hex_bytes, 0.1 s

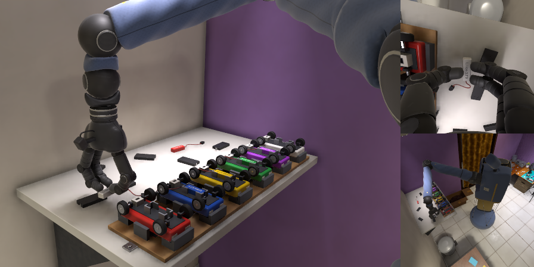R -209 390 744, 1 100 0, -86 1 52, 11, tips 0 -18 158, 15 15 160, -15 16 160. Base. Camera 1231, 1 31 95, 100 -3 0

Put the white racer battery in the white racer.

7997EA76D8088097BCFFF8008177F08007E9801800800800800800800
